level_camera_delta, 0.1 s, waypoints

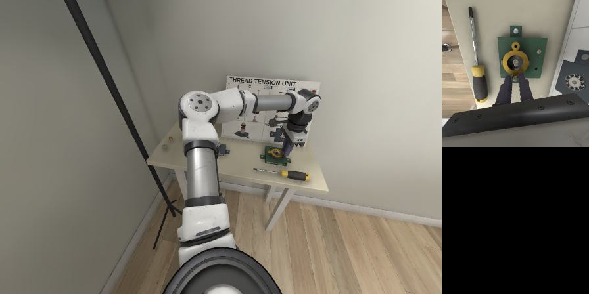R 276 441 460, 0 100 0, -4 0 100, 16. Base. Head 1 42. Camera 496, 0 67 74, 100 0 0

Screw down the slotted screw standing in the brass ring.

R500500500500500500484 B500500500 E499500
